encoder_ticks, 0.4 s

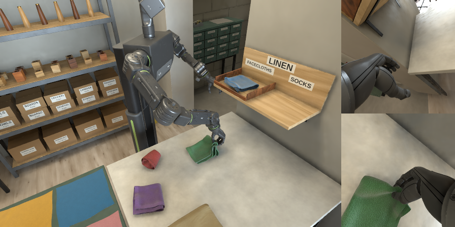R joints 65 34 -106 89 53 -45 37, 471 -108 59, -24 -17 -96, 78 56 -29, 7, tips 12 31 104, 18 50 105, 3 50 105, -11 46 103, -24 47 91. L joints -31 58 -8 135 5 -53 54, 360 281 157, 13 0 -99, -99 1 -13, 60, tips 13 -3 104, 18 -76 105, 3 -75 105, -11 -76 102, -23 -77 91. Torso joints 830. Base. Camera 662 -978 907, -38 72 -58, 90 42 -8
2783,2431,847,3062,2650,1540,2469,7,12,31,104,18,50,105,3,50,105,-11,46,103,-24,47,91,1699,2705,1956,3587,2109,1445,2667,60,13,-3,104,18,-76,105,3,-75,105,-11,-76,102,-23,-77,91,830,0,0,2048

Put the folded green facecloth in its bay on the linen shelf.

2795,2361,831,2961,2735,1538,2412,0,13,40,100,17,46,103,3,48,104,-11,46,103,-24,47,91,1698,2705,1956,3587,2108,1446,2667,60,13,-4,104,18,-75,105,3,-75,105,-11,-75,102,-23,-77,91,830,0,0,2048
